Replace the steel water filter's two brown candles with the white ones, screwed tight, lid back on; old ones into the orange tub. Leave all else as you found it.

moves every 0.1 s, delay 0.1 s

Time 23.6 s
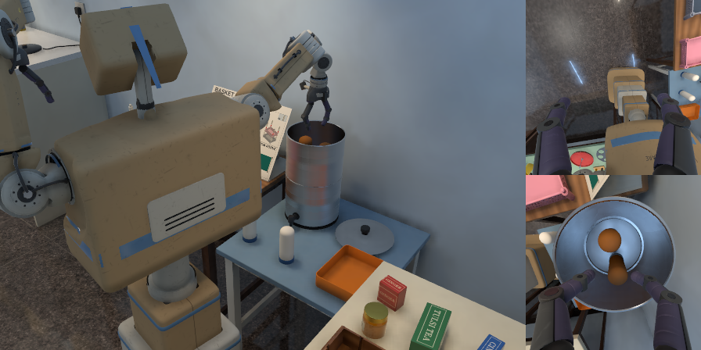C531 R551691648500600500581500558053t500465646i500534646e533608595 L352623534500600500576500565126t500575646i500426647e375564476

R514515487500513500500
R519515483500518499500
R517515484501517500500
R512516487500513500500
R505514492500508499500
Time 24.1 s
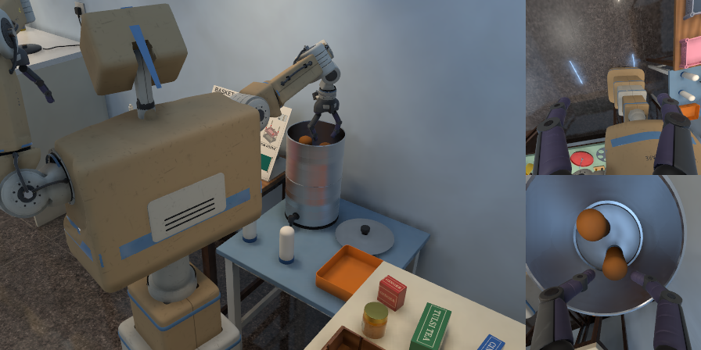C531 R558700642499600501593500536053t500465646i500534646e540615592 L352623534500600500576500565126t500575646i500426647e375564476

R502511496500504499500
R500506497
hold
R499498497
hold
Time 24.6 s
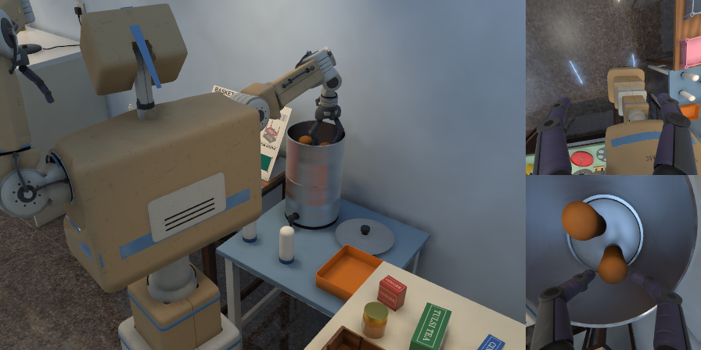C531 R559705641500600500595500530053t500465646i500534646e542620591 L352623535500600500576500565126t500575646i500426647e375564476

hold
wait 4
R500498496
hold
R499498496
hold
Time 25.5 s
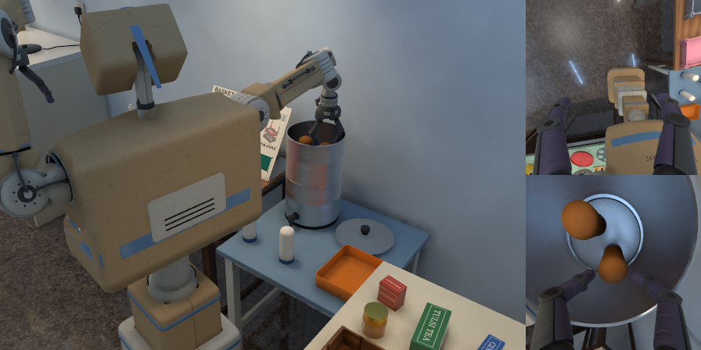C531 R559705641500600500595500531053t500465646i500534646e542620591 L352623534500600500576500565126t500575646i500426647e375564476

hold
R499502497t500504500i500495500
R498505498
R499504498t500504500
Rt500504500i500496500
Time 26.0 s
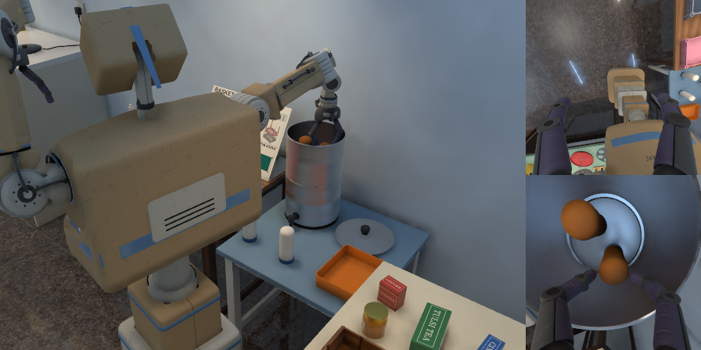C531 R559706641500600500595500531047t500468646i500531646e542620591 L352623534500600500576500565126t500575646i500426647e375564476

Rt500504500i500495500
R499498497t500504500
R499499497t500504500i500501500
R499500497500499500500t500505499i500492498
R499500497500496500500t500515496i500475492
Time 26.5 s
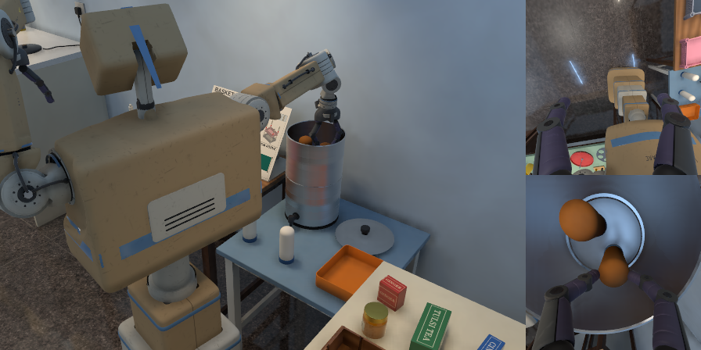C531 R559707641500600500595500531040t500472646i500529647e542621591 L352623534500600500576500565126t500575646i500426647e375564476

R499500497500492500500t500524490i500461483
R499500497500485500500t500526489i500459481
R499500497500478500500t500527489i500459480
R499500497500468500500i500459481
R500500497500459500500t500526490
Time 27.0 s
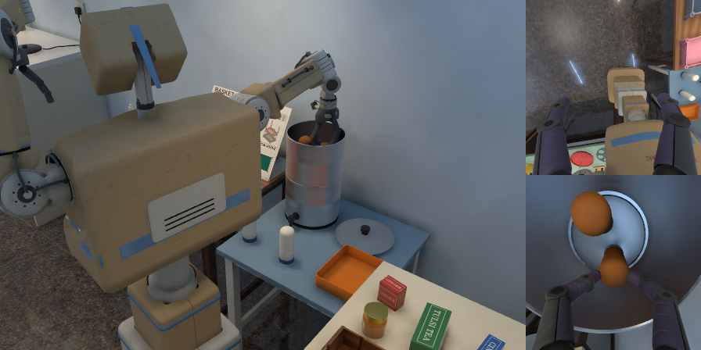C531 R559707641500600500584500554036t500475645i500527646e542620592 L352623534500600500576500565126t500575646i500426647e375564476

R500499497500451500500
R499499497500445500500e496486500
R499499498500443500500
R499498498500442501500
R499498498500442501500
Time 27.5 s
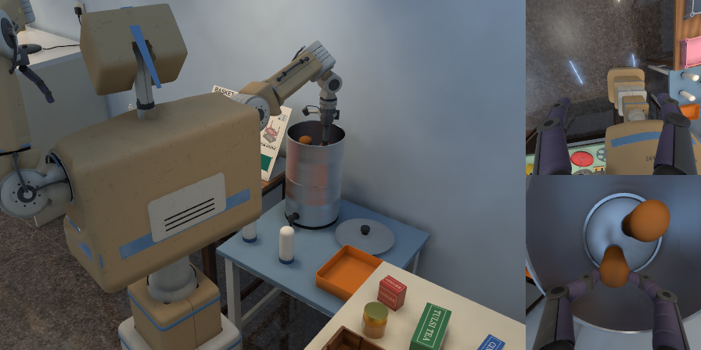C531 R559707641500600500506500600036t500474645i500527646e540614591 L352623534500600500576500565126t500575646i500426647e375564476

R499498498501444500500
R498497497501442500500
R498497497500443500500
R498497497500442500500
R499497498500443500500
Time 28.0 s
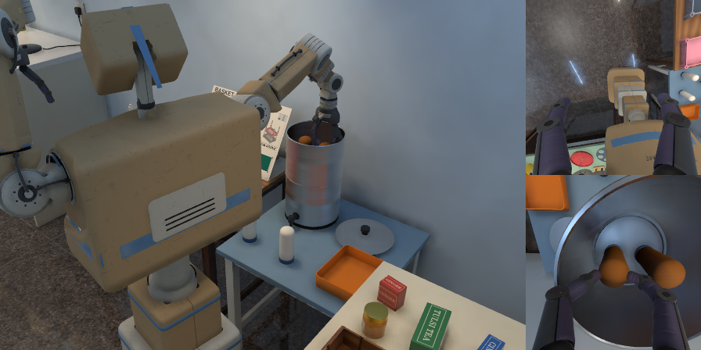C531 R559707641500600500417500556036t500474645i500526646e537609592 L352623535500600500576500565126t500575646i500426647e374564476

R499497498500443501500
R499497498500442501500
R499497498501443500500
R499497498501444500500
R499497498500445500500e488500508
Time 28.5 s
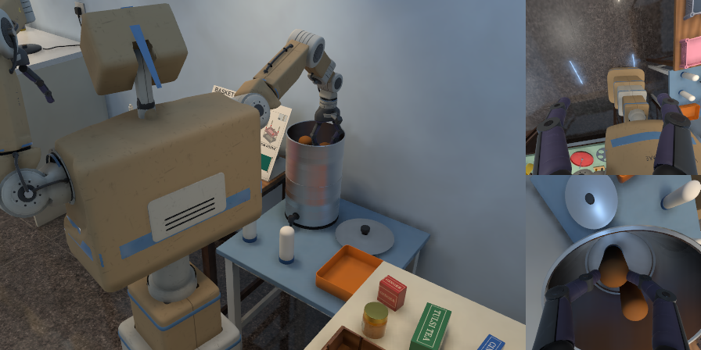C531 R559706641500600500410500456036t500474645i500526646e533605594 L352623535500600500576500565126t500575646i500426647e374564476

R499497497500444500500
R500497497500443500500
R500497498500444501500
R500497498500445500500
R500497498500444500500
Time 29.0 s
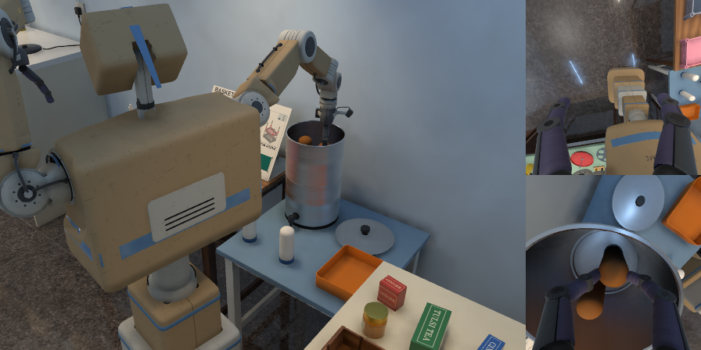C531 R559706641500600500491500400036t500474645i500526646e528605597 L352623535500600500576500565126t500575646i500426647e375564476

R500497498500443500500
R500498498500444500500
R500498498500443500500
R500497498500443500500e494514508
R500497498500444500500
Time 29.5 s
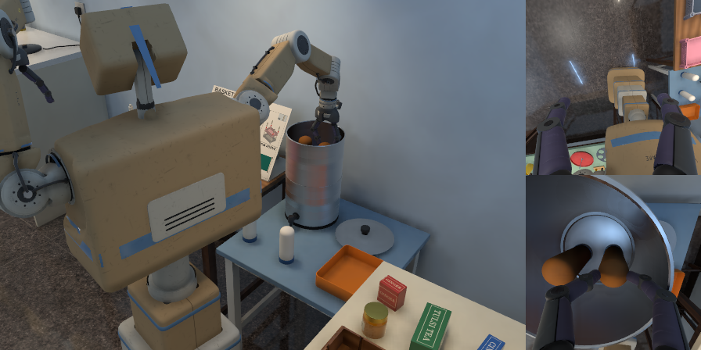C531 R559706641500600500582500443036t500474645i500526646e524608601 L352623534500600500576500565126t500575646i500426647e375564476

R500498498500444500500
R500498498500443500500e501505501
R500498498500443500500e503501499
R500498498500444500500e502500499
R500498498500443500500
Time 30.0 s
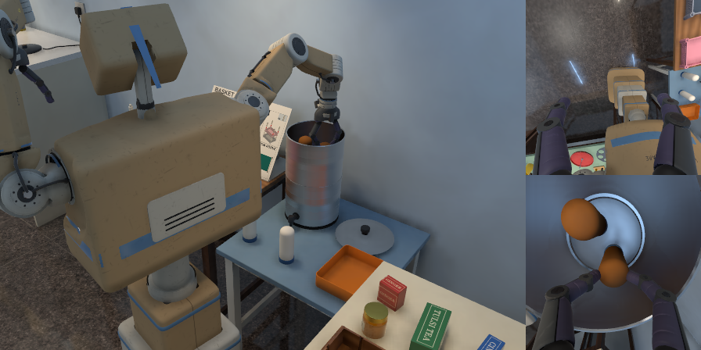C531 R559706641500600500591500542036t500474645i500526646e522611603 L352623534500600500576500565126t500575646i500426647e375564476

R500498499500443500500
R500498499500445500500
R500498498501451500500
R500498498501460500500
R500498499500478500500
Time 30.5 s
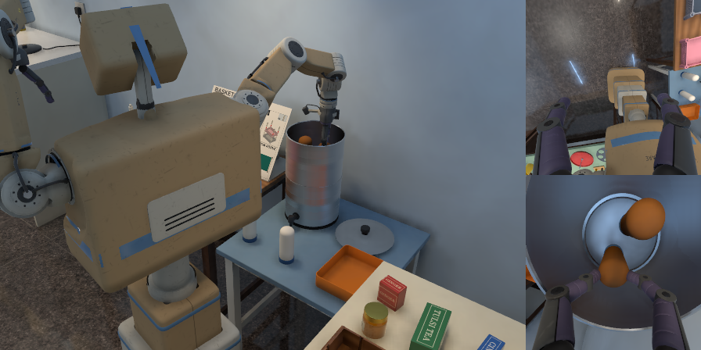C531 R559706641500600500517500598036t500474645i500526646e521615604 L352623534500600500576500565126t500575646i500426647e375564476

hold
hold
R500498499501505500500t500521492i500469487
R500498500501510500500t500507498i500489497
R500498500501513499500t500499500i500501500
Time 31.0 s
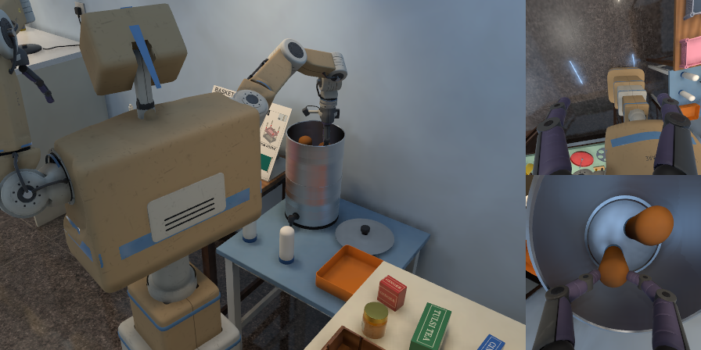C531 R559706641500600500509500600036t500473645i500526646e521616604 L352623534500600500576500565126t500575646i500426647e375564476

R500498499500515499500t500497500i500503500
R500498499500522500500t500496500i500505500
R500499499501531500500t500496500i500506500
R499499498501542500500t500496500
R499498498500552500500t500498500
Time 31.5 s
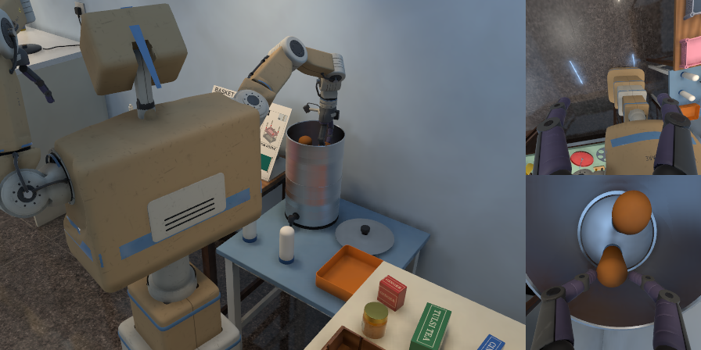C531 R559706642500600500549499587048t500467646i500532646e521614604 L352623535500600500576500565126t500575646i500426647e375564476

R499497498500556500500i500501500
R500498498500555500500
R500498499500556500500
R500498498500557499500
R499498498500557499500
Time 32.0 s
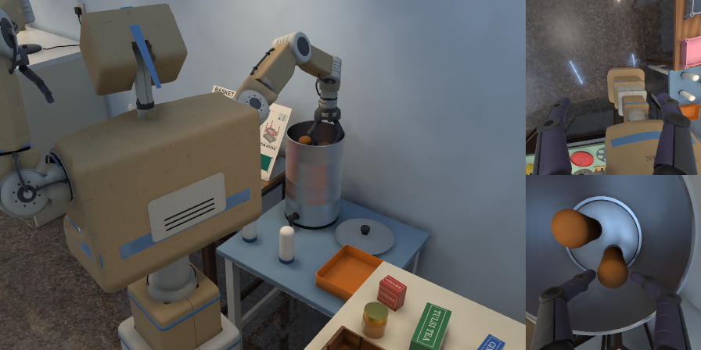C531 R559706642500600500600500503050t500466646i500533646e524609601 L352623534500600500576500565126t500575646i500426647e375564476

R499498499500556499500
R500498498500556500500
R500498498500555500500
R500498498500555499500
R500498498500556499500
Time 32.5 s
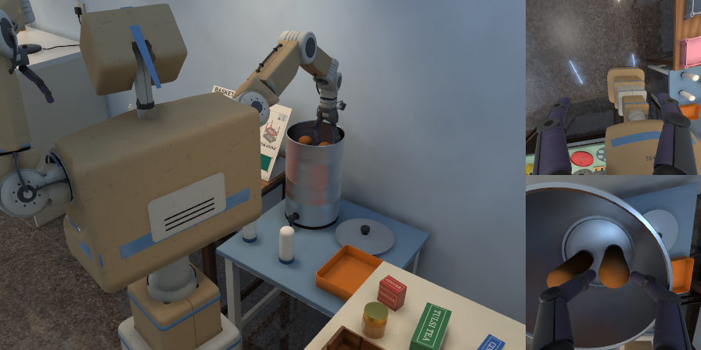C531 R559706642500600499553500415050t500466646i500533646e528606597 L352623534500600500576500565126t500575646i500426647e375564476

R500498498500557500500
R500498498500555500500
R500498499500556499500
R499498499500557499500
R499498498500556500500
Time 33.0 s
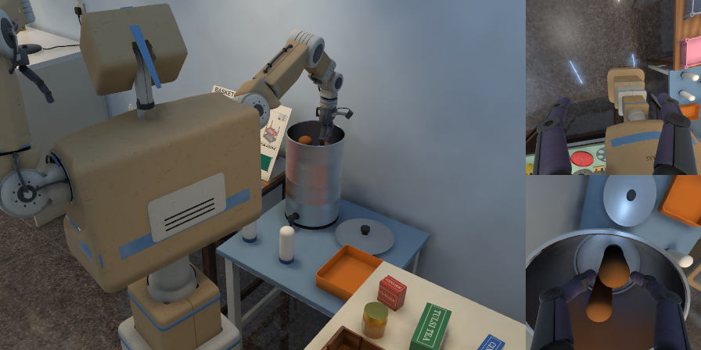C531 R559706642500600500452499412050t500466646i500533646e533606594 L352623534500600500576500565126t500575646i500426647e375564476

R500498498500555500500
R500498498500556500500
R500498498500556500500
R500498498500556500500e504508500
R500498498500556500500
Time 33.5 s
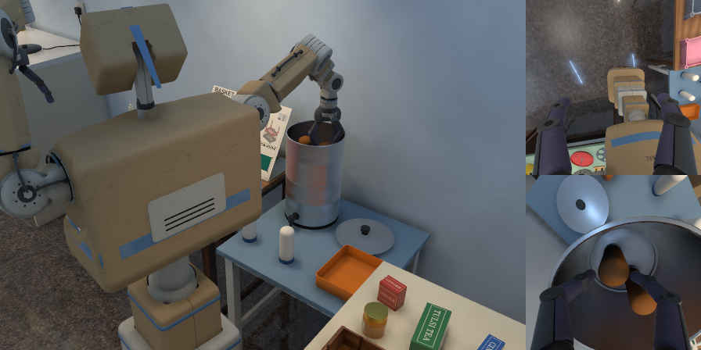C531 R559706642499600501400499496050t500466646i500533646e538609592 L352623534500600500576500565126t500575646i500426647e375564476

R500498498499557500500
R499498498500555500500
R500498497500556500500
R500498497500556500500
R500499497500557500500
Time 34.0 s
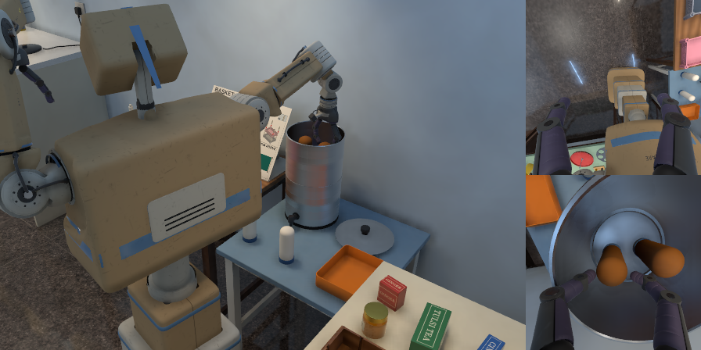C531 R559706642500600501446499584050t500466646i500533646e541614591 L352623534500600500576500565126t500575646i500426647e375564476

R499499497500556500500
R499498497500549500500
R500498497500539500500
R500498496500523500500
hold
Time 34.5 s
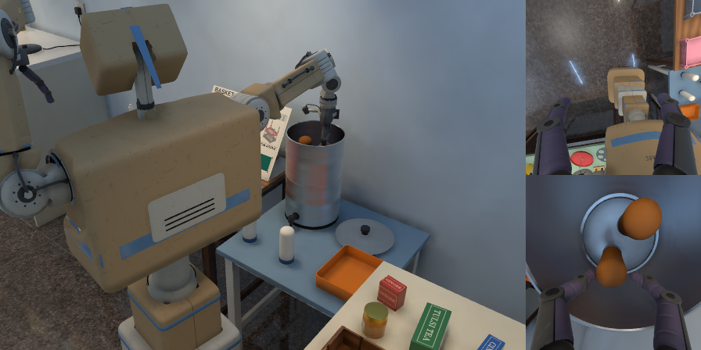C531 R559706642500600501529499596050t500466646i500533646e542620591 L352623534500600500576500565126t500575646i500426647e375564476

hold
hold
R500499497500495500500t500504500i500496500
R500499496499490500500
R499499496500487500500t500504500i500495500
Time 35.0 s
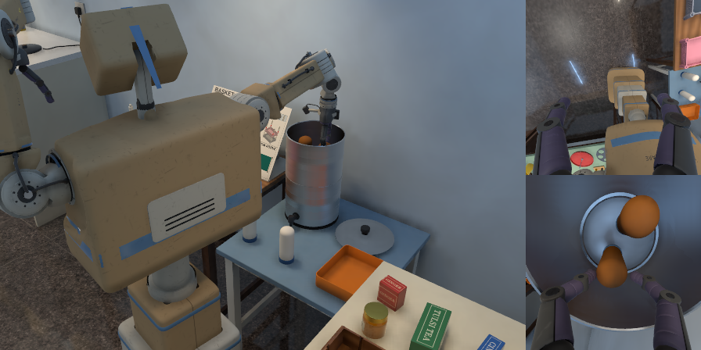C531 R559706642500600500527500596047t500468646i500531646e542620591 L352623534500600500576500565126t500575646i500426647e375564476

R499498497500486500500t500499500i500496500
R499498497500483500500i500496500
R500498497500478500500i500496500
R499498497501469500500t500500501i500499500
R499498497501459500500t500507499i500492498e498491500
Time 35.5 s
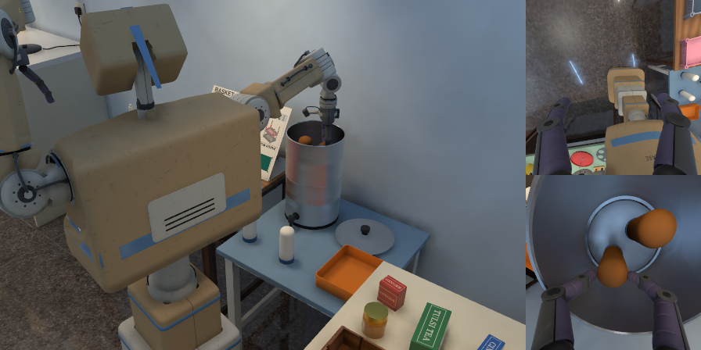C531 R559707641500600500494500600043t500468646i500527647e541619592 L352623535500600500576500565126t500575646i500426647e375564476

R499498497500451500500t500513497i500483495
R500498497500446500500t500516495i500477492
R500498497500442500500t500514496
R500498497500443500500t500515496i500476492
R500498497500443500500
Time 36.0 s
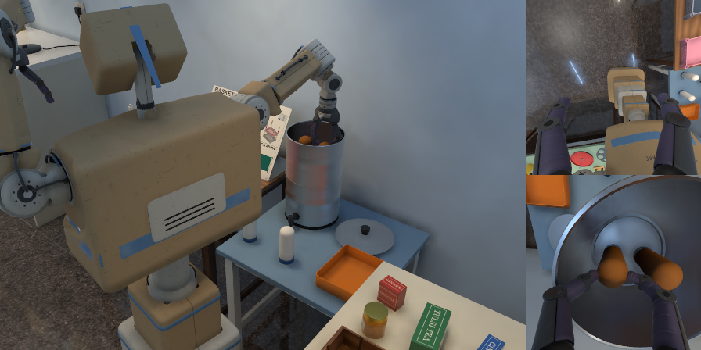C531 R559707641500600500415500552039t500471645i500526646e540613591 L352623534500600500576500565126t500575646i500426647e374564476

R501498497501441500500
R501498498501442500500
R501498498500443500500
R501498498500443499500
R501498498501443500500
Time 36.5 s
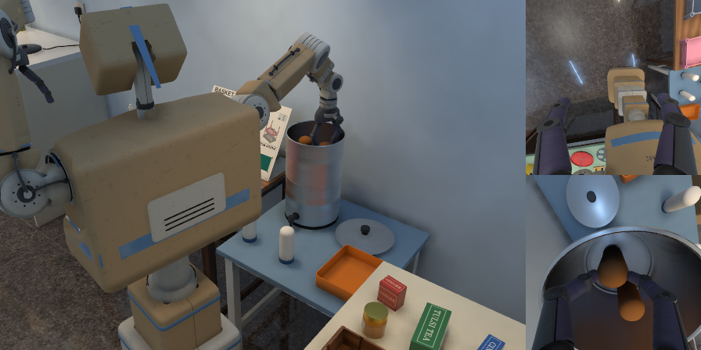C531 R559706641499600500413499451038t500471645i500526646e536608592 L352623534500600500576500565126t500575646i500426647e375564476

R501498498501443500500
R501498499501442500500
R501498499501442500500
R501498499501443500500
R501498499501442500500e487502509
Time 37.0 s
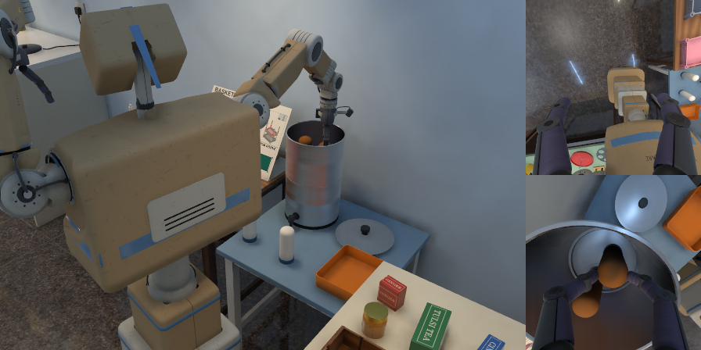C531 R559706641499600500502500400038t500471645i500526646e532605595 L352623534500600500576500565126t500575646i500426647e375564476

R500498500501443500500
R500498500501441500500
R500498500501442500500
R500498499501443500500
R500498499501443500500
